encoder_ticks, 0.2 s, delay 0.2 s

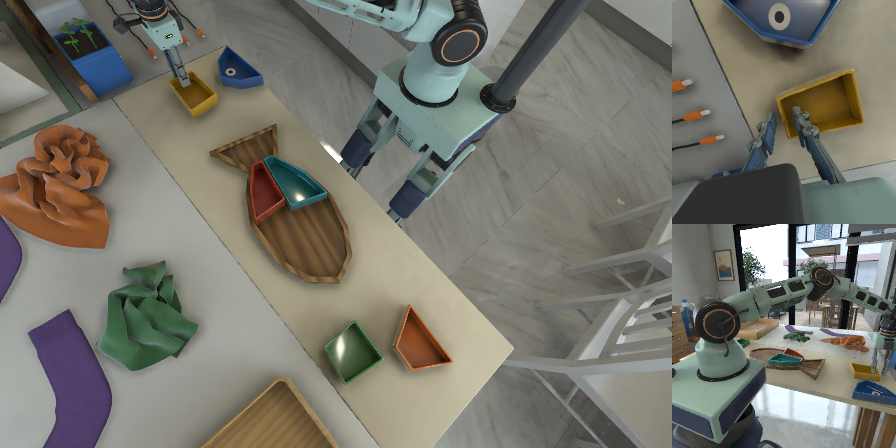R joints 37 72 -37 51 38 67 114, 446 -525 841, 0 0 -100, 2 100 0, 30. Torso joints 373. Base. Camera 652 284 1576, -32 -23 -92, -76 65 10
2466,2868,1624,2623,2485,2812,3343,30,373,0,0,2048

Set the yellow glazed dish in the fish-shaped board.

2467,2877,1628,2623,2487,2801,3342,30,373,0,0,2048
